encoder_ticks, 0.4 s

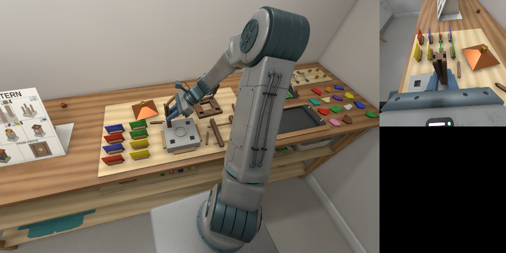R joints 33 32 25 117 49 52 -134, 504 75 120, 5 76 -65, 100 -6 0, 19. Torso joints 527. Camera -4 128 682, 60 -18 -78, -29 -96 0
2422,2416,2335,3382,2600,2638,522,19,527

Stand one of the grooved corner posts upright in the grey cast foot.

2422,2420,2335,3382,2601,2634,519,9,527
